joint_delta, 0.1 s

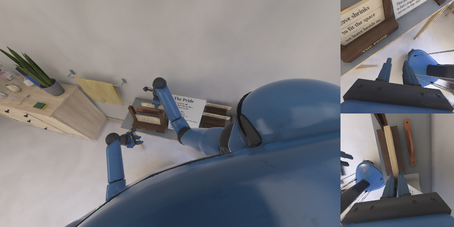R joints -3 21 98 7 -111 134, 570 -168 294, 13 12 -98, 79 -62 3, 11. L joints -9 0 94 31 -87 103, 440 40 151, 3 -53 -85, -100 -5 0, 32. Torso joints 832. Base. Camera 92 -32 963, 47 -24 -85, -46 -89 0

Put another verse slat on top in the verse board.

R451543439503518544489 L500500500500500500500 B500500500
